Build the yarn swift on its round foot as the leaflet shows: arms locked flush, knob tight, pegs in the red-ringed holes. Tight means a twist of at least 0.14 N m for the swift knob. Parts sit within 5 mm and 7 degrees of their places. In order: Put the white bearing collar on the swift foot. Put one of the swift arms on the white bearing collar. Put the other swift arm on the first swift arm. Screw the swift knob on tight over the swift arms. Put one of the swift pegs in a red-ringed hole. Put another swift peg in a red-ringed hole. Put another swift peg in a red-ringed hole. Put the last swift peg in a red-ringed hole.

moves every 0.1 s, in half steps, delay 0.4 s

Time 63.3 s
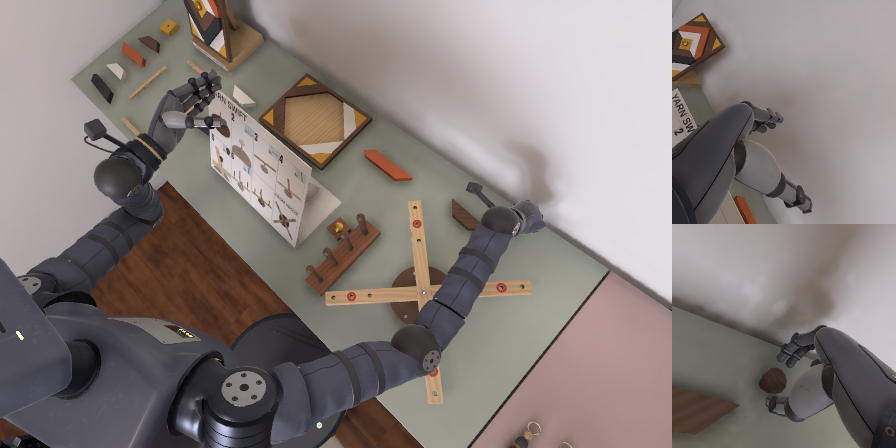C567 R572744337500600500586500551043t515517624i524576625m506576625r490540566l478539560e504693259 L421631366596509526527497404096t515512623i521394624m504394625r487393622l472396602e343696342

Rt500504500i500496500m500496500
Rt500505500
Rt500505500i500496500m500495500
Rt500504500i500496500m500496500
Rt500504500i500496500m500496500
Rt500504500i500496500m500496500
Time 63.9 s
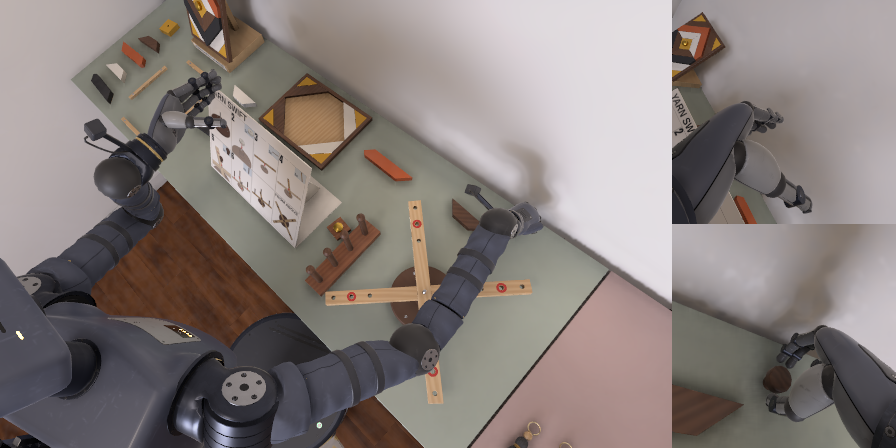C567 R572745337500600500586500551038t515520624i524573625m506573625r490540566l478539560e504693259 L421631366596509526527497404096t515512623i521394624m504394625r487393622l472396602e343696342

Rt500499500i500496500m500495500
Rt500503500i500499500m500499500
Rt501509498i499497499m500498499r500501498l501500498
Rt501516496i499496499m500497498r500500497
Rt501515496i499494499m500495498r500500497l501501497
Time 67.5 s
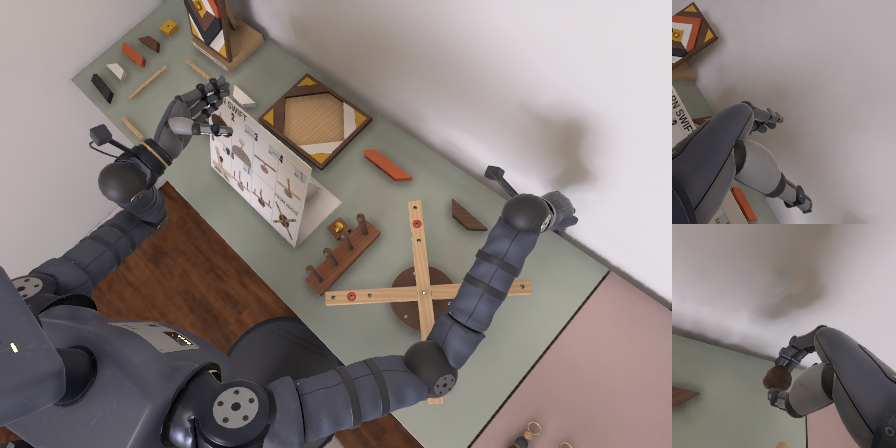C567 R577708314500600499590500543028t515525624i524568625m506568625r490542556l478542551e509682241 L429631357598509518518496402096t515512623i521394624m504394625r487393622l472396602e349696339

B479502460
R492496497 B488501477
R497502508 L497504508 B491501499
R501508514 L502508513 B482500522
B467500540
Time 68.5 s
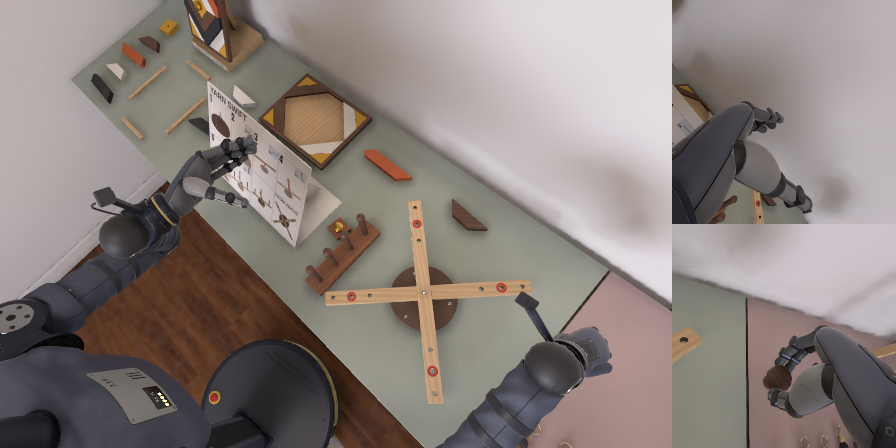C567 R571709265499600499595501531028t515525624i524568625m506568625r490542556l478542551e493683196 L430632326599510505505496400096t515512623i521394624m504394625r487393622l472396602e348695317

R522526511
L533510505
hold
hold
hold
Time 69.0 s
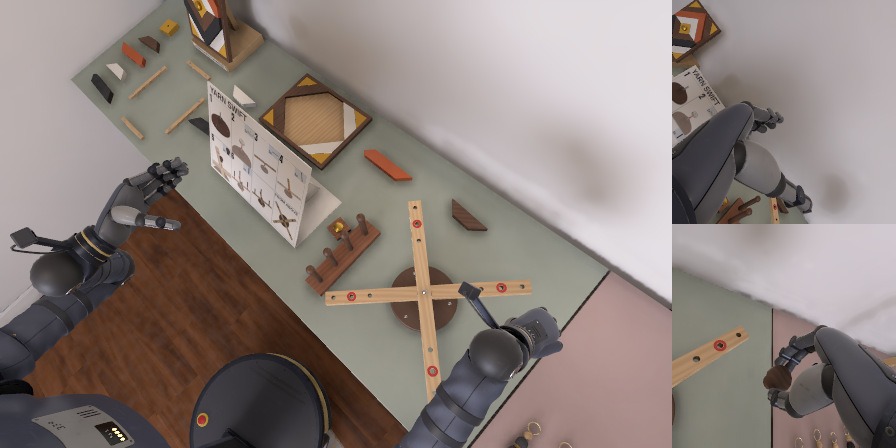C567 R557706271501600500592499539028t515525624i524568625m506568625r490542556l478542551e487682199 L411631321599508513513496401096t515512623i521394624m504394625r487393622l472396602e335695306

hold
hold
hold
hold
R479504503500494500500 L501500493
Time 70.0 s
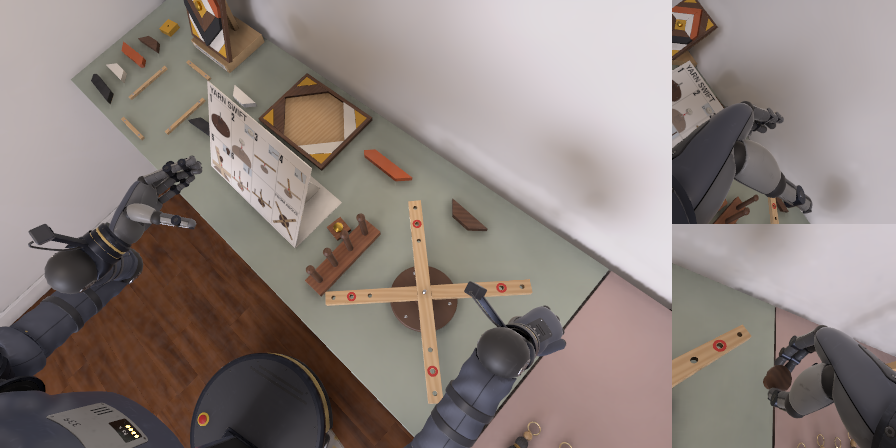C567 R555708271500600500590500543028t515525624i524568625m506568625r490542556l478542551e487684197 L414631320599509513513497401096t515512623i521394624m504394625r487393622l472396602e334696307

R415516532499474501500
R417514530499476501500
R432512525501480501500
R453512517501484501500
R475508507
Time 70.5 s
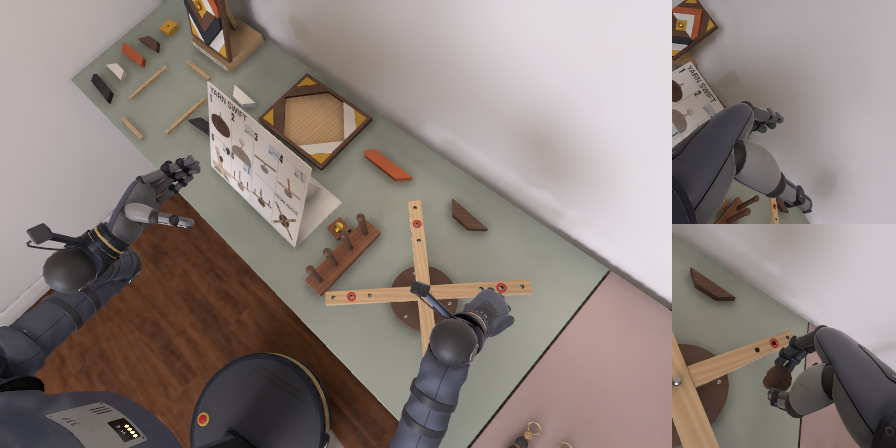C567 R533712281500600500578500563028t515525624i524568625m506568625r490542556l478542551e484691194 L414631320599509513513497401096t515512623i521394624m504394625r487393622l472396602e334696307

hold
hold
hold
hold
hold
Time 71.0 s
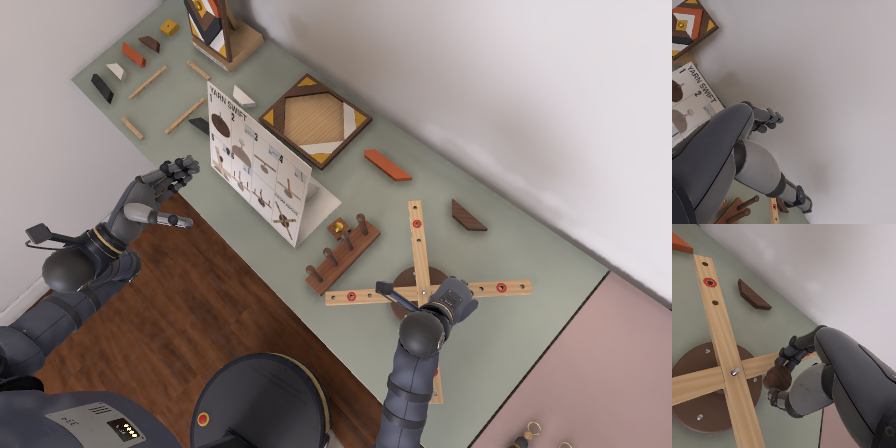C567 R522714285500600500570500571028t515525624i524568625m506568625r490542556l478542551e482694194 L414631320599509513513497401096t515512623i521394624m504394625r487393622l472396602e334696307

R500500494
R498500493
hold
hold
hold
R486502509
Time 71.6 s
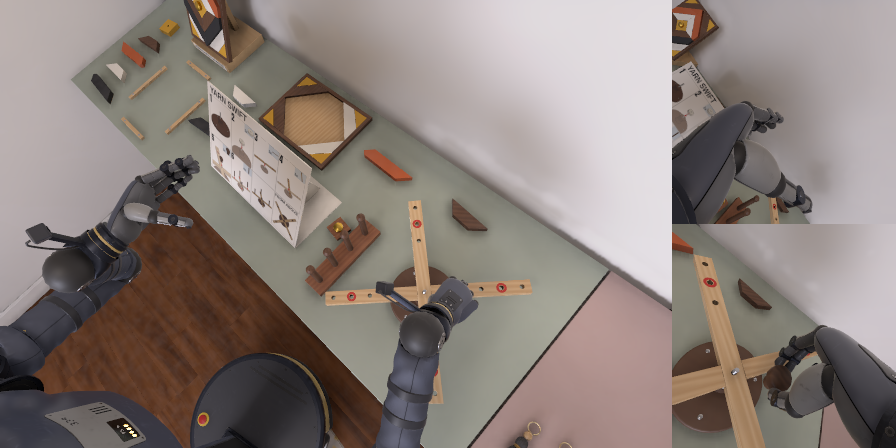C567 R522714285500600500570500571028t515525624i524568625m506568625r490542556l478542551e482694193 L414631320599509513513496401096t515512623i521394624m504394625r487393622l472396602e334696307

R472502523
R464504532
R462508533500500497500
R472516523
R482522514
R492516503
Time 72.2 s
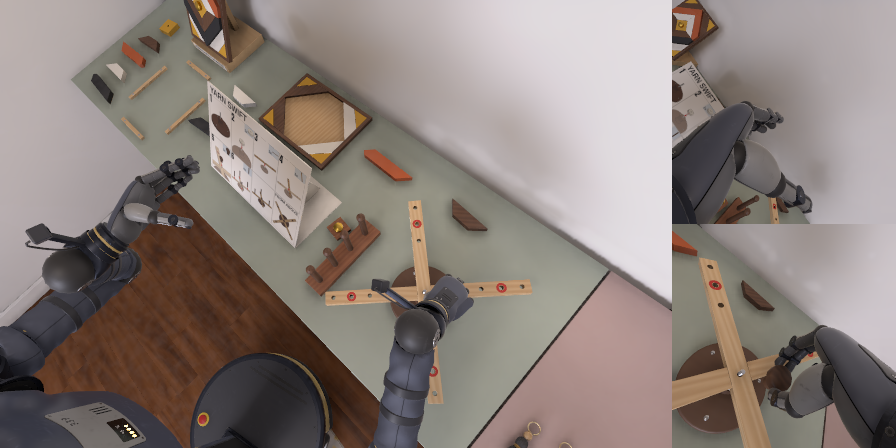C567 R519714288500600500570500571028t515525624i524568625m506568625r490542556l478542551e480695197 L414631320599509513513497401096t515512623i521394624m504394625r487393622l472396602e334696307

hold
hold
hold
R500502497
R501506496
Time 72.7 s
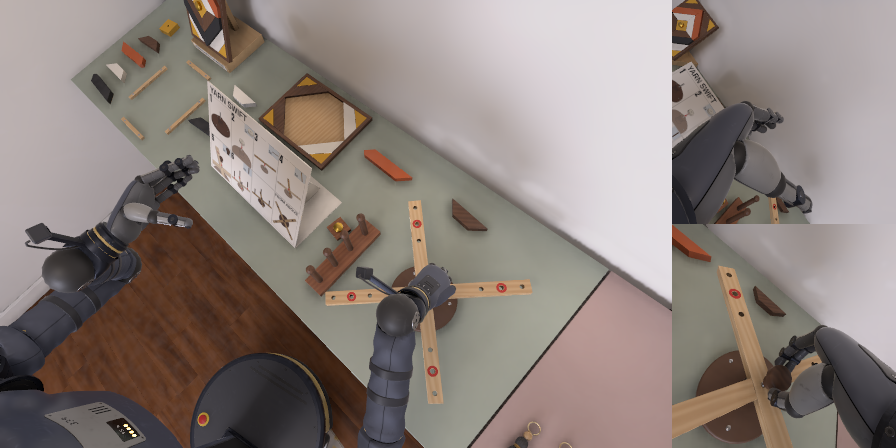C567 R513718293501600500570500571028t515525624i524568625m506568625r490542556l478542551e479697200 L414631320599509513513497401096t515512623i521394624m504394625r487393622l472396602e334696307

R500512497
R500516497
R499516499
R500512497500502500500
R500506497501514499500
R500504497501530499500
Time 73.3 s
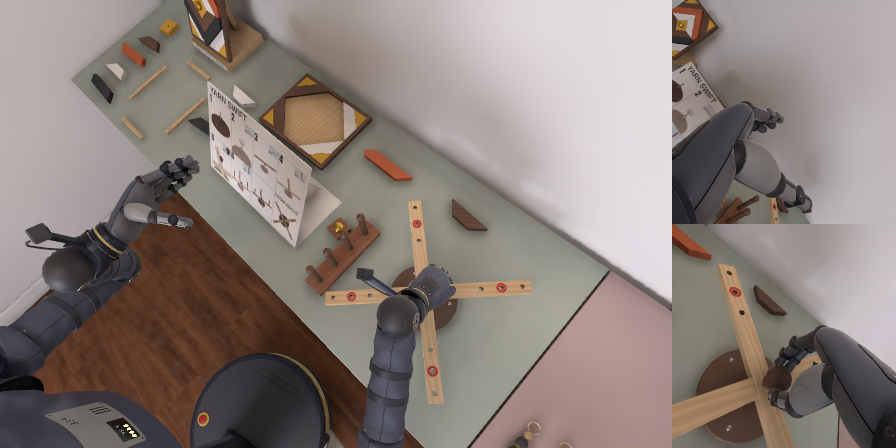C567 R514720293501600500570499571028t515525624i524568625m506568625r490542556l478542551e478698199 L414631320599509513513497401096t515512623i521394624m504394625r487393622l472396602e334696307

R500504497500536500500
R500504497499536501500
R500502497500538500500
R500502497500538500500e490498539
R500502497500538500500
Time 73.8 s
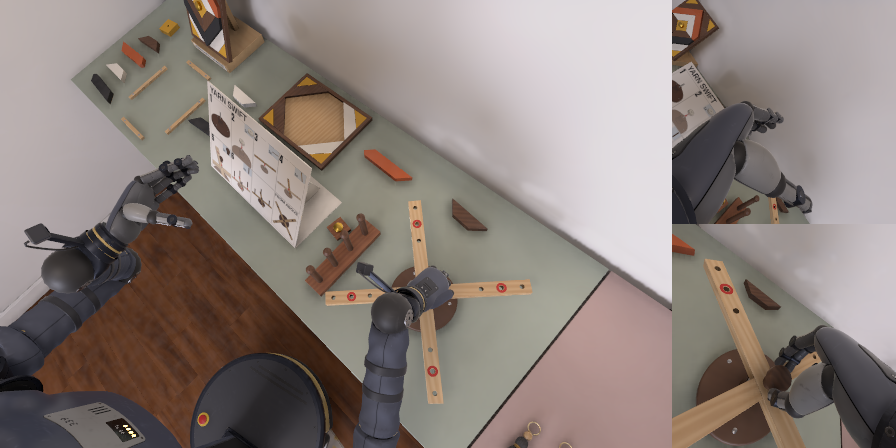C567 R513721293501600501581499558028t515524624i524567625m506567625r490542556l478542551e476700202 L413631320599509513513497401096t515512623i521394624m504394625r487393622l472396602e333696307

R500504497500538500500
R500504497500536500500
R500502497499534499500
R500502497499522499500
hold
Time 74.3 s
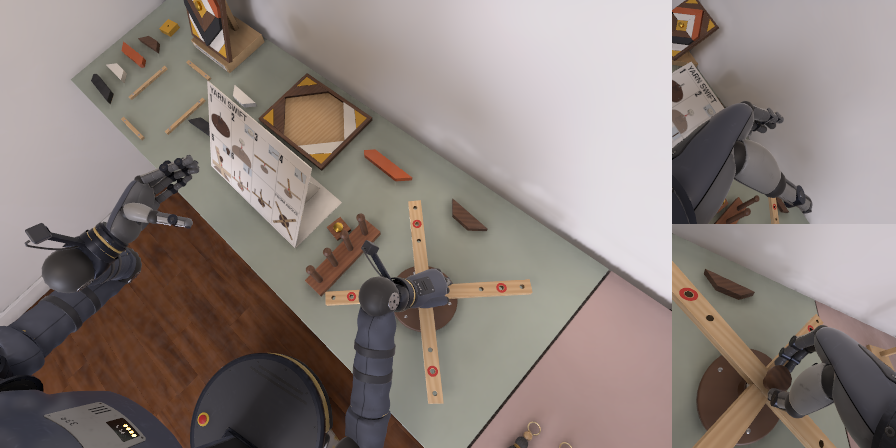C567 R514721293501600501597499526028t515524624i524567625m506567625r490542556l478542551e473700210 L413631320599509513513496401096t515512623i521394624m504394625r487393622l472396602e333696307

hold
R498504496500500503500t501511498i500496499m500495498r500501500
R496504496t500504499i500499499m500498499r500501500
R486504495t500499500i500501500m500501500r500499500
R480504493t500497500i499502500m500502500r500499500
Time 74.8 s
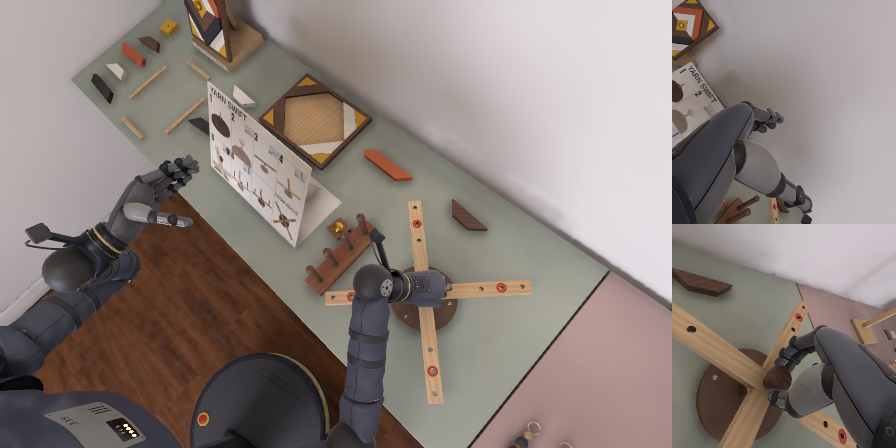C567 R514721293501600500599499510028t515524624i524567625m506567625r490542556l478542551e471700214 L413631320599509513513496401096t515512623i521394624m504394625r487393622l472396602e333696307

R479502484t500495500i499501500m500501500
R480502474
R478504462
R486504458500498503500i498490499m500498499
R529504483500492503500i498486498
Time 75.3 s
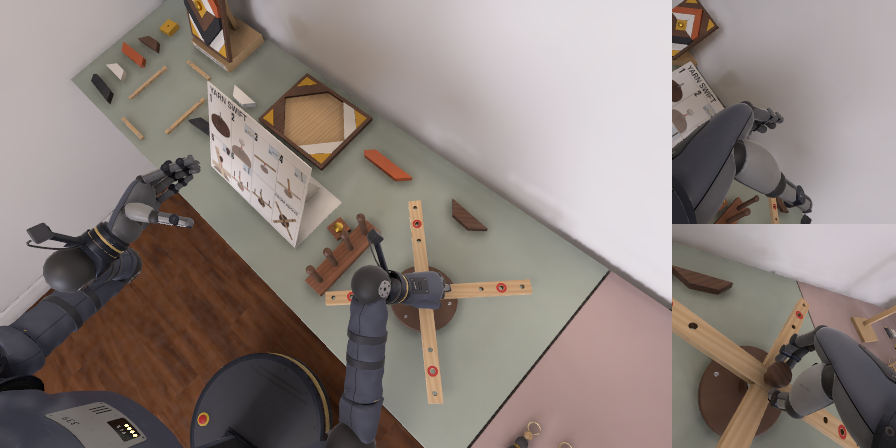C567 R512721292501600500600499510038t515522624i525577626m507574626r490542556l478542551e471701213 L414631320599509513513496401096t515512623i521394624m504394625r487393622l472396602e334696307

R566502519500486500500i499488498
R545500537500488500500i500497499m500501500r500500502l500499501
R501500544t500501500i501503501r500500504l500499504
R490500550r500499503l500499503
R492500554t509506500
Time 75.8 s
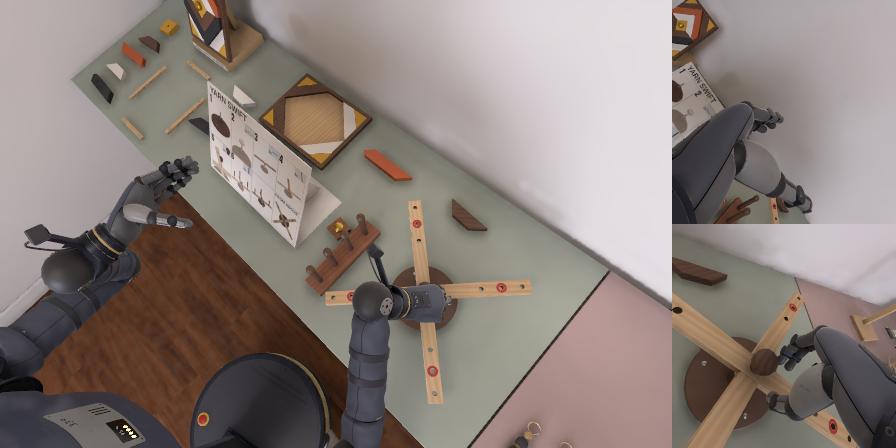C567 R517722288500600500599500515034t515520624i523568624m506571625r490542556l478542551e473701208 L413631320599509513513497401096t515512623i521394624m504394625r487393622l472396602e333696307

R460500536501494499500t511512500r500500502l500500502e489496530
R427504507501488499500t507512499i500501500r500500502e489514498
R451502477501490499500t501503500
R498498460t498499500r500500502l501500502
R520500448499500501500r500500502
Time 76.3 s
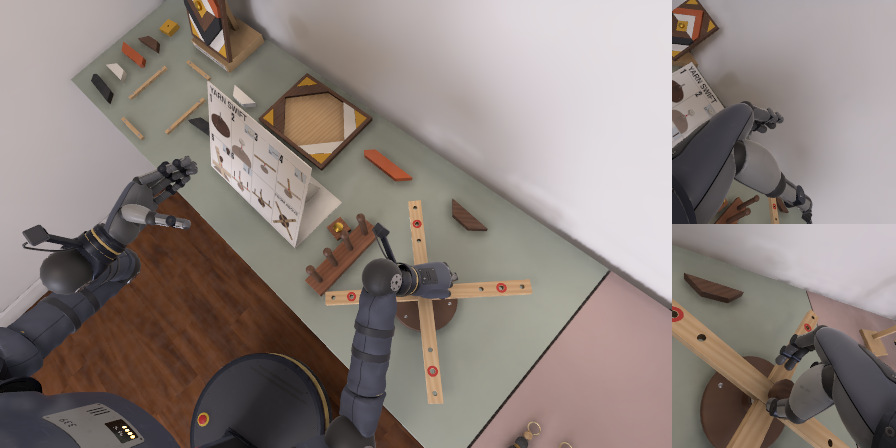C567 R513722300500600500598500519037t516520624i524571625m506572625r490541560l478540554e471699218 L413631320599509513513496401096t515512623i521394624m504394625r487393622l472396602e333696307

R518502438m497492498r500500502
R503504436m497486497l500499501
R497504444499500501500i498492499m498487497r500499501
R527502484499494501500i497487499m499496500r500499501
R564500527500488500500i499490499m500502501
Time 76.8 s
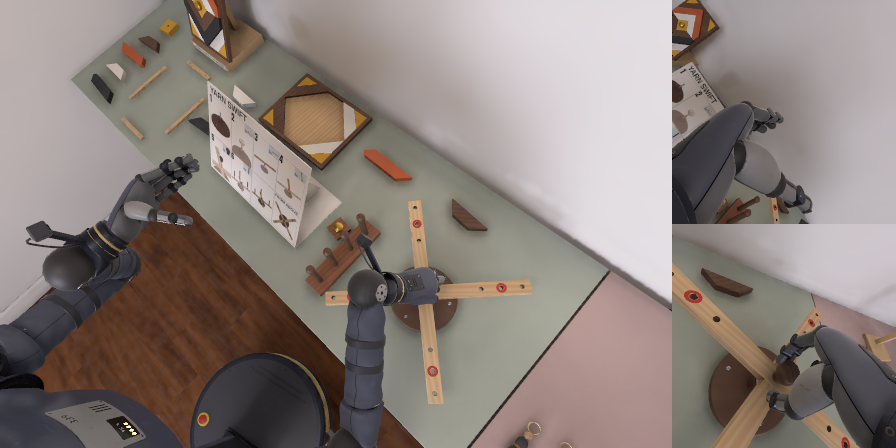C567 R510721292500600501597499525043t516522624i526579626m507581627r490541563l479540557e473702208 L414631321599509513513496401096t515512623i521394624m504394625r487393622l472396602e333696307

R541502547500490500500i500498500r500500501l501500501 L499502504
R496504547t499500500i501502500
R482500548r500500501
R483500552501498499500t510506501 L497500497
R452500533501492499500t512511500
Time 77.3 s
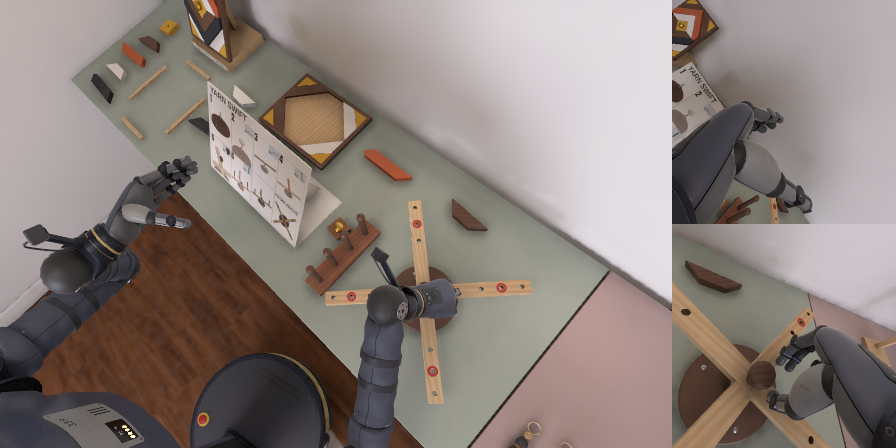C567 R519722291500600499595501530036t512519624i523569625m506571625r490540565l478539558e475699207 L413631320599509513513496401096t515512623i521394624m504394625r487393622l472396602e333696307

R426504499501488499500t508513499
R457504470t501503500
R506498457501496501500t498499500l500500501 L499498489
R525500450499500501500
R526502440t498498500e518496462
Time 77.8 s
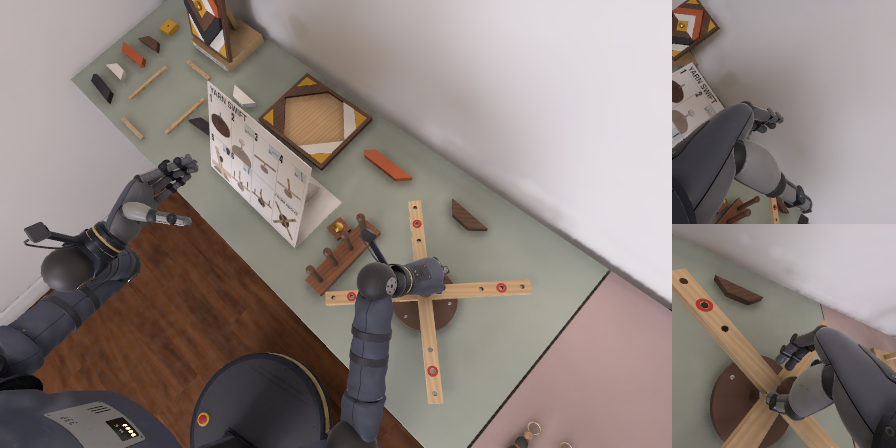C567 R508722299500600500593500536034t517523624i524572625m506572625r490540565l479539559e471701213 L413631321599509513513496401096t515512623i521394624m504394625r487393622l472396602e333696307

R513502434m497486497
R508504440i497493500m498486497 L498498490
R532502488499494501500i497487499m500496499
R559500536500486500500i498490499m500502501
R533502553500490500500i500498500m501503501 L498504506
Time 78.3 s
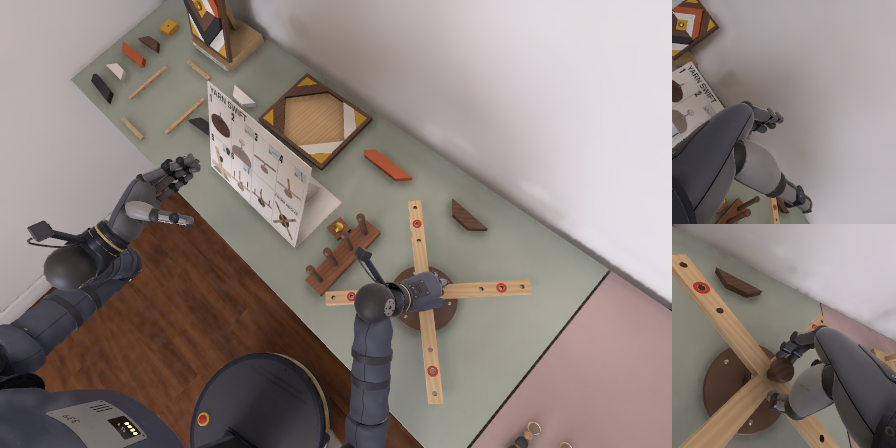C567 R512722288500600501593500538042t515521624i526583626m506574625r490540566l479539560e475702201 L414631321599509513513496401096t515512623i521394624m504394625r487393622l472396602e334696307

R489504546500496500500i500501500
R474500547i501503500
R475500550t511505501m500501500
R448502526501494499500t513511500
R427504489501486499500t508512499
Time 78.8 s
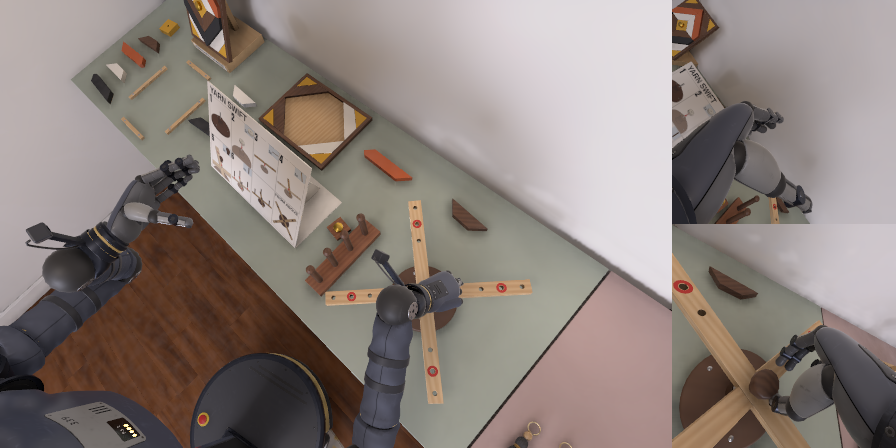C567 R518722293499600499590501544039t506517624i523570625m506572625r490540566l479539560e476699206 L414631320599509513513496401096t515512623i521394624m504394625r487393622l472396602e334696307

R461502463t501503499 L502500494
R512498457t497499500
R534500456
R535502446m498493499 L501500496
R521502438m497487498e513494461
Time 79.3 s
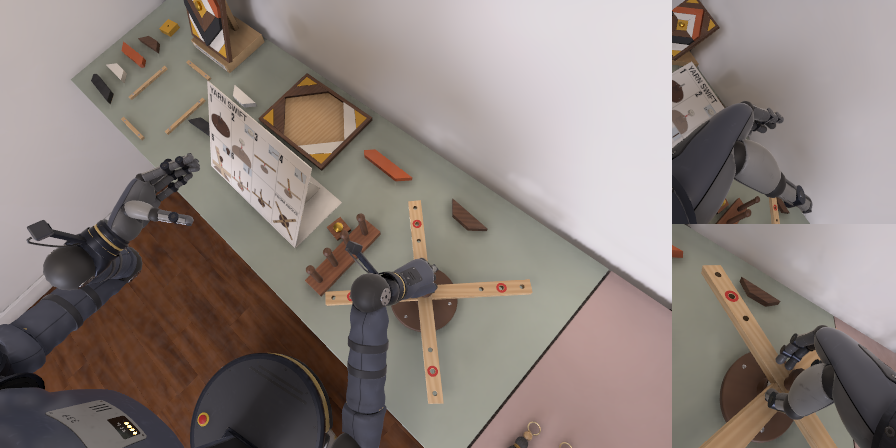C567 R506722297500600501587500550034t519524624i524572625m507574626r490540566l479539560e473702207 L413631321599509513513496401096t515512623i521394624m504394625r487393622l472396602e333696307

R514504443497500500500i498493500m498487497e512492465
R532502491499494501500i497487499m499495498
R554500542500488500500i498489499m500501500
R526502558500490500500i500498500m501503501 L498504506
R483502546i500501500
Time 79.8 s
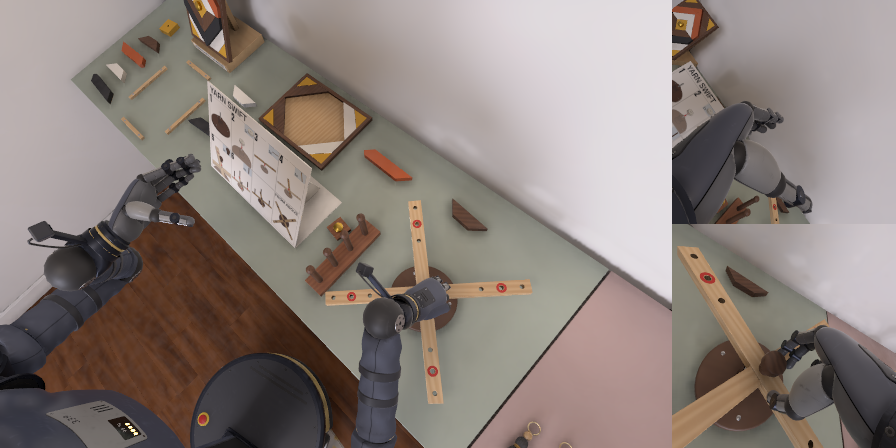C567 R513722285500600500587500550038t515521624i525579626m506571625r490540566l479539560e476701195 L414631320599509512513497401096t515512623i521394624m504394625r487393622l472396602e334696307

R467500543i501503500
R467498546501498499500t510505501
R446500519501492499500t513511500
R428504479500488500500t508513499
R465504458500492500500t501503499
